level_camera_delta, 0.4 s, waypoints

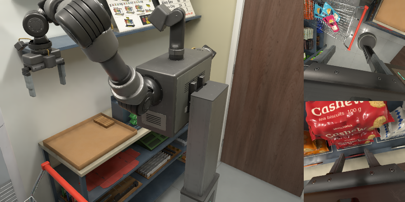R 132 920 1767, -38 85 37, 64 -5 77, 59. L -350 347 799, 0 100 0, 55 0 84, 110. Base. Camera 1822, 0 45 89, 100 0 0

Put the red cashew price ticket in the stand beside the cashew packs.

R502505502496500503477 L499500500 B500500500
